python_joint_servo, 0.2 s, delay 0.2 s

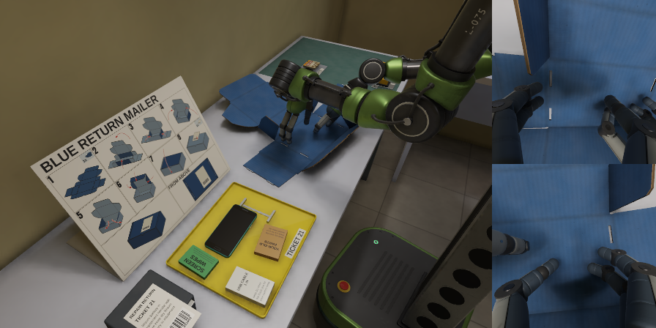R joints -28 -10 90 32 -46 93, 442 -21 20, 43 -5 -90, 0 -100 5, 49, tips 0 -31 143, 12 43 146, -12 27 143. L joints -5 1 85 46 -82 90, 469 92 49, 3 -11 -99, 0 -99 11, 91, tips 0 55 145, 12 -54 147, -12 -53 146. Torso joints 707. Base. Camera 13 850 667, 50 -56 -66, -74 -67 1
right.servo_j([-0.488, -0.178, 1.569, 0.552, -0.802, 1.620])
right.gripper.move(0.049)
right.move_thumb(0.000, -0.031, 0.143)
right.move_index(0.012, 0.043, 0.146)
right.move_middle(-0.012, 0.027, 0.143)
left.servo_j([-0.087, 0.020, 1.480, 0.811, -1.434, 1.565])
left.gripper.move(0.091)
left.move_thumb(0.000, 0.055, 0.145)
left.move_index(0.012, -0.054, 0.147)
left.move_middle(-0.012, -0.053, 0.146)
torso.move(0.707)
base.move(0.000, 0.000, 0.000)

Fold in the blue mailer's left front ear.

right.servo_j([-0.486, -0.172, 1.530, 0.562, -0.790, 1.604])
right.gripper.move(0.071)
right.move_thumb(0.000, -0.044, 0.145)
right.move_index(0.012, 0.043, 0.147)
right.move_middle(-0.012, 0.044, 0.147)
left.servo_j([0.305, -0.151, 1.485, 1.348, -1.767, 1.020])
left.gripper.move(0.056)
left.move_thumb(0.000, 0.035, 0.133)
left.move_index(0.012, -0.035, 0.135)
left.move_middle(-0.012, -0.033, 0.133)
torso.move(0.706)
